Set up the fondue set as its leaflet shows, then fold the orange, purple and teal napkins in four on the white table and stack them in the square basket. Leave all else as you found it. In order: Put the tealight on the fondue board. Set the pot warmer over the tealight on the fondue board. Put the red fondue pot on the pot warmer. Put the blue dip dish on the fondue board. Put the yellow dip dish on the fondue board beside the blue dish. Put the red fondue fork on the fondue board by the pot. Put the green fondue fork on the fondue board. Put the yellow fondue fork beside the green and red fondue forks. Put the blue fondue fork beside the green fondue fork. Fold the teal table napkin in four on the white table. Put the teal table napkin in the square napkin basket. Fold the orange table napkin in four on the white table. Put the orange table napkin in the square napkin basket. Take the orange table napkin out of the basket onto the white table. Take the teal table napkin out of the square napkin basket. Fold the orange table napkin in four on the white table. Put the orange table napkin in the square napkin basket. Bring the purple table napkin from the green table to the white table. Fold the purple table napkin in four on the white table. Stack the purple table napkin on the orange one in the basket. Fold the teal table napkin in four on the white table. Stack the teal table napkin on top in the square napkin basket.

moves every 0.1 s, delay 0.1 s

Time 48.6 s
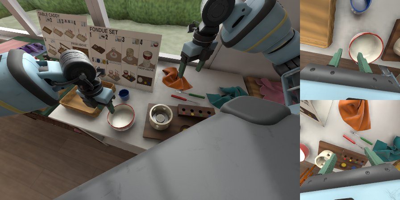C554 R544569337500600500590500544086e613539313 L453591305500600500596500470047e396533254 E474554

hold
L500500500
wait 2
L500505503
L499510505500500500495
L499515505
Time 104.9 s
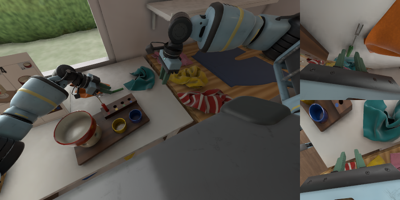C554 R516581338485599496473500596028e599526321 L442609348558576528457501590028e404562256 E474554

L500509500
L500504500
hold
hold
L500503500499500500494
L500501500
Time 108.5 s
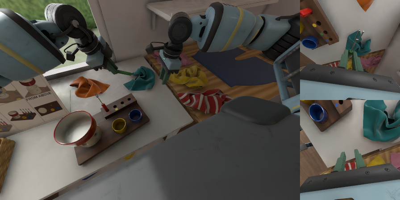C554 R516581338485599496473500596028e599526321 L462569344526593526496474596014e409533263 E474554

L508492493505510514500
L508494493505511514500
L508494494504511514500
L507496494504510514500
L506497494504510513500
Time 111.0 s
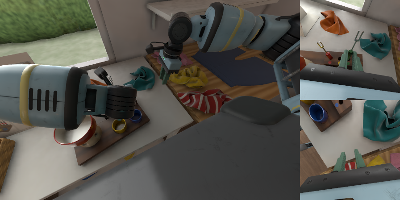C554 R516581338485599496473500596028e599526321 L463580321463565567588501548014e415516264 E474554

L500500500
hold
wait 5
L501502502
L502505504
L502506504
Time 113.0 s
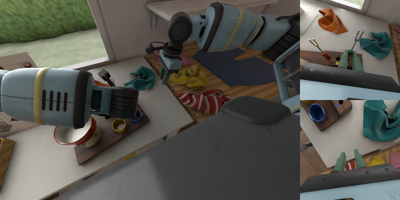C554 R516581338485599496473500596028e599526321 L464583323463565567588500548014e416518265 E474554

L501506500
L501508501
L500507501
L500505500
hold
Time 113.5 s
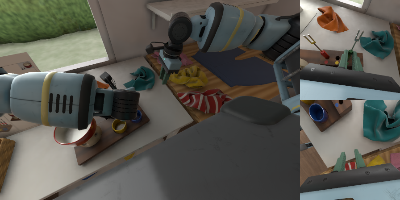C554 R516581338485599496473500596028e599526321 L464586323463565566588500548014e417520266 E474554

hold
hold
L500503500
L500506500
L500508500
L500508500e502501501
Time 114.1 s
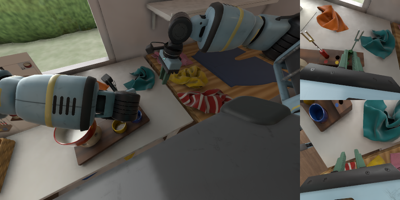C554 R516581338485599496473500596028e599526321 L464588323463565567588501548014e417521266 E474554

L500508500
L500507500
L500507500
L500507500
L500505500
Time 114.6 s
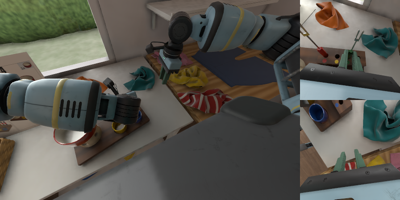C554 R516581338485599496473500596028e599526321 L465591323463565567588500548014e418522267 E474554

hold
hold
L499503501
L499502500499500499514
L500498499
L502494496500500500500
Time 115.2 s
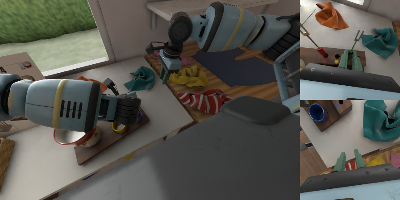C554 R516581338485599496473500596028e599526321 L464591323463565567588500548014e418522267 E474554

L505487491
L508484485
L510483483
L509485483
L507489486
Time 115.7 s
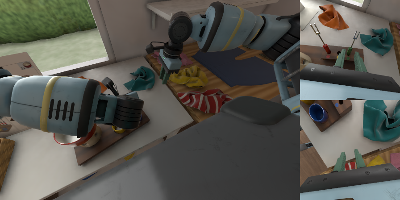C554 R516581338485599496473500596028e599526321 L468585317463565567588500548028e419518266 E474554

L505493491
L502496496
hold
L500500500
hold
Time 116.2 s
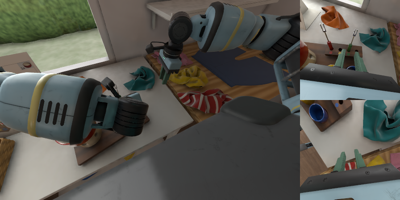C554 R516581338485599496473500596028e599526321 L470582313463565567588500548028e420516266 E474554

L501498500
L502490497498499499500
L504479493495498497500
L503470490492496494500
L501467489491493492500
L498470490493491490500
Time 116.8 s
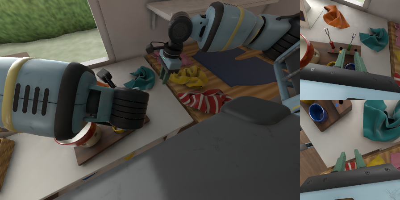C554 R516581338485599496473500596028e599526321 L471574310465571561586499551028e418512264 E474554

L495476491495489487500
L492480492495488486500
L489483492495489486500
L486486493495489486500
L484490494496489487500
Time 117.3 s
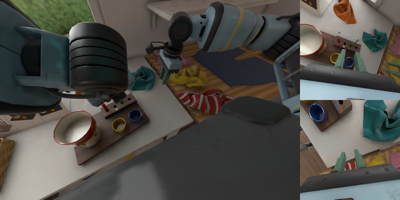C554 R516581338485599496473500596028e599526321 L468560305473584547573487567028e409509258 E474554

L486495496497491490500
L489499498498494493500
L494500500499497497500
L498500500
hold
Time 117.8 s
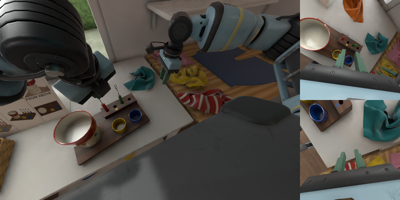C554 R516581338485599496473500596028e599526321 L462558303481590539560479577028e400512253 E474554

hold
R500499500 L500499500
R500494500e499510501 L500494500e500500501
R500484500e498516501 L500485500e500498502
R500477500e497512500 L500477500e501492500
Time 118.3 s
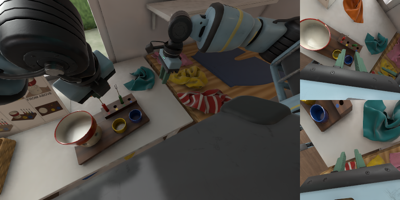C554 R516581338485599496473500596028e599530322 L461557303481590539560479577028e400513254 E474554

R500474500501500500500e495508499 L500473500501500500500e502488499
R500475499e493505498 L500474500e502487499
R499478500500500500500e493502497 L500478500500500500500e503485498
R500489500e493503496 L500488500e502490498
R500499500499500499500e494511496 L500498501499500500500e501499499
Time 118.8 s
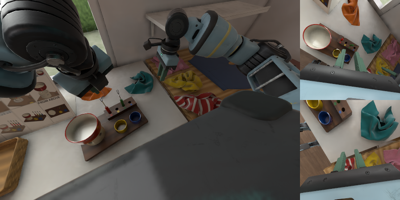C554 R513580343485599496473499596028e594546325 L459557307481590540560479577028e399520258 E474554

Re495510498 Le500503501
hold
hold
hold
hold
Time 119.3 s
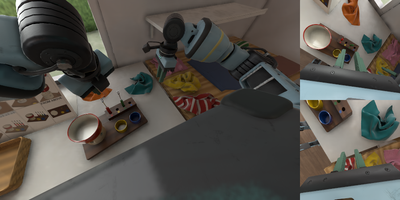C554 R513583344486599496473500596028e591552325 L459560309481590539560480577028e399522259 E474554

R500500500 L500500500 B499502498
B498505493
B497509488
B496512483
B495516479
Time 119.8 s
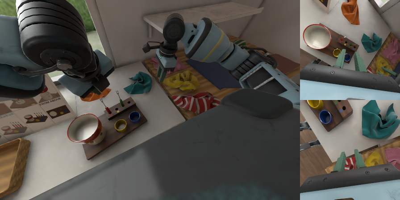C554 R513583344486599496473500596028e591552326 L459560309481590539560480577028e399522258 E474554

B494519474
B494522470
B493525466
B492528463
B491530459
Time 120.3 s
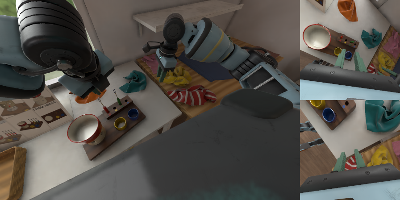C554 R513583344485599496473500596028e591552328 L459560309481590539560480577028e399522258 E474554

B490532456
B490535453
B489537451
B489538449
B489538448
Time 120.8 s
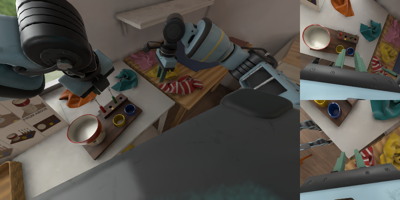C554 R513583344485599496473500596028e591552329 L459560309481590539560480577028e399522258 E474554

B489539447
B489540447
B489539447
B489539447
B489538448
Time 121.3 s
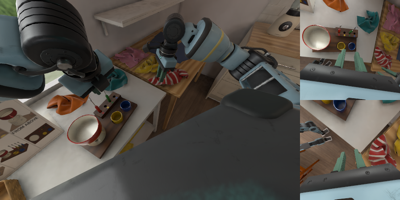C554 R513583344486599496473500596028e591552329 L459560309481590539560479577028e400522258 E474554

B489538449
B489537451
B490535452
B491533455
B491531458
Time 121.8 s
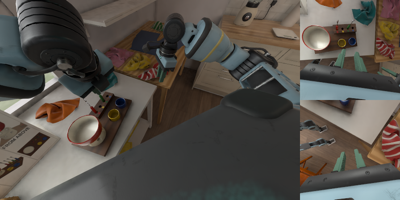C554 R513583344485599496473500596028e591552328 L459560309481590539560479577028e399522258 E474554

B491528463
B492525466
B493522470
B494519474
B495516478
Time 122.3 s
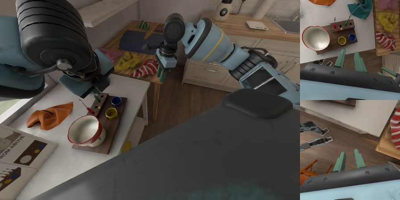C554 R513583344486599496473500596028e591552327 L459560309481590539560479577028e399522259 E474554

B497512483
B498509488
B498505493
hold
hold
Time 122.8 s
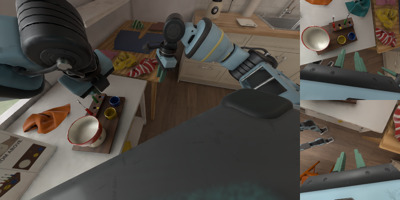C554 R513583344486599496473500596028e592552326 L459560309481590539560479577028e399522259 E474554

B500501499
B499503497
B499504495
B499504494
B498505493
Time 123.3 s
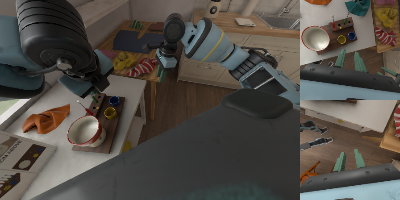C554 R513583344486599496473500596028e592552326 L459560309481590539560479577028e399522259 E474554

B498506492
B498507491
B498507490
B497508489
B497508489
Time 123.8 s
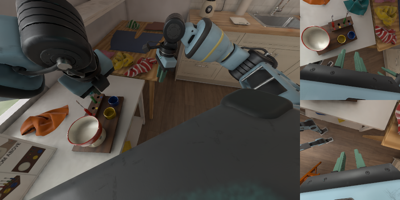C554 R513583344486599496473500596028e591552326 L459560309481590539560479577028e399522259 E474554

B497509488
B497509487
B497510487
B497510487
B497510486
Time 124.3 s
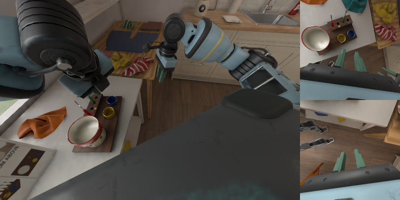C554 R513583344486599496473500596028e591552325 L459560309481590539560479577028e399522259 E474554

B497510486
B496510486
B496510486
B497510486
B497510486
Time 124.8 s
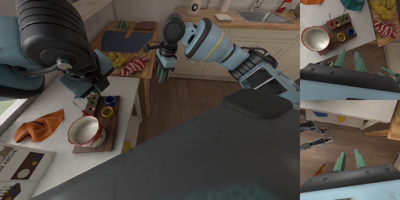C554 R513583344486599496473500596028e592552325 L459560309481590539560480577028e399522259 E474554

B497510487
B497510487
B497509488
B497509488
B497508489
